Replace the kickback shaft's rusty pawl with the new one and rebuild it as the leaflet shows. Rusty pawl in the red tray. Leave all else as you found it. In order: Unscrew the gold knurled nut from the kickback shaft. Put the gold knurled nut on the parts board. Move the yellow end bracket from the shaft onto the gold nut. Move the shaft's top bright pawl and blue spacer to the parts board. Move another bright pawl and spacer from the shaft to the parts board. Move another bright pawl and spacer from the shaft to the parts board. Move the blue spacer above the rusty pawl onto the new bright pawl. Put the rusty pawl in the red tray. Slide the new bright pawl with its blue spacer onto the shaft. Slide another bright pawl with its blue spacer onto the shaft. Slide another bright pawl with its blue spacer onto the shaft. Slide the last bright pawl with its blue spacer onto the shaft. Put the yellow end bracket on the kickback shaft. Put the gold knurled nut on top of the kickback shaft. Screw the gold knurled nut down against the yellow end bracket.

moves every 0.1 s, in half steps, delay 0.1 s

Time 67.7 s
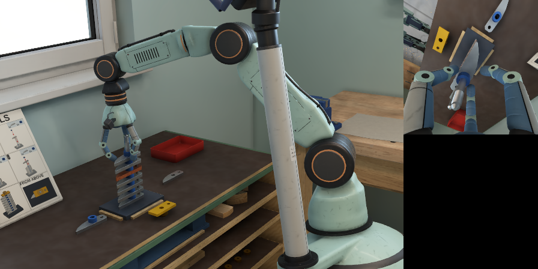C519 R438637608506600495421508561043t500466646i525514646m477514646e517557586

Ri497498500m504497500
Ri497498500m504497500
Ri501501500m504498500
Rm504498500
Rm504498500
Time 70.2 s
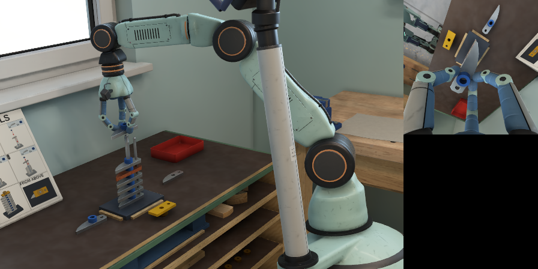C519 R438615606506600495421507561017t500469646i509507641m497507643e518555584

R484494437
R479504422t500528487i488486489m510477486
R478512421
R481534434
R485556447i489486490m509477487
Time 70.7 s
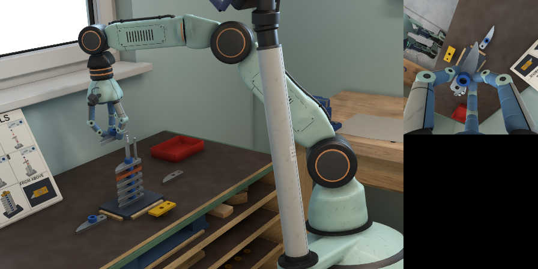C519 R433617587506600496421507561017t500469646i509507641m497506643e515555578

R487576455
R488588460m508476488
R491594460
R489594461
R488594460i491485490m508476487
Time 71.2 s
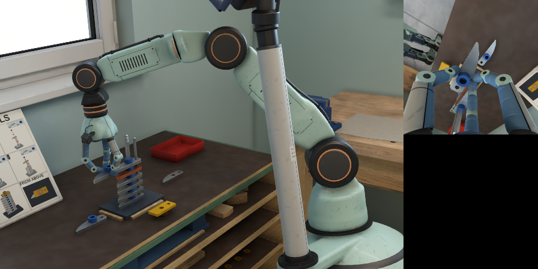C519 R430638577506600495421508561017t500469646i508507641m496506643e512557575

R488594460
R491594463
R492592467500500500500
R494580478
R498566491
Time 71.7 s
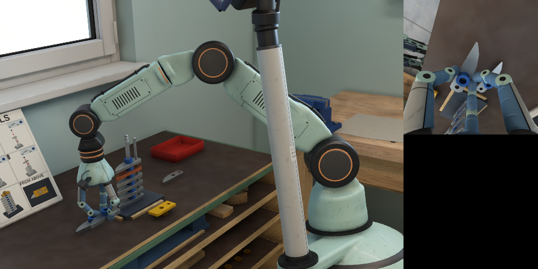C519 R427666566507600495421508561017t500469646i508507641m496506643e502567572

R499546499t500529486i492484490m507477488
R500528500t500522490i492492493m508484491
R503512500t500508498i498496498m503495498
Rt500499500i501501500m499500500
R501502499t500497500i502502500m497501500
